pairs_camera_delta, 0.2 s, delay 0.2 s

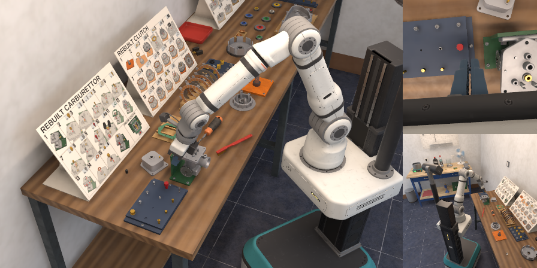R -83 87 1621, -28 64 71, 41 -59 69, 3. Base. Camera 2119, 0 -75 -66

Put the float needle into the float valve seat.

position x=+52 y=-55 z=+37 rotation rx=+0.2 ry=+0.3 rz=-0.2 grip=+1 | base forward=+0 left=+0 turn_left=+0.0
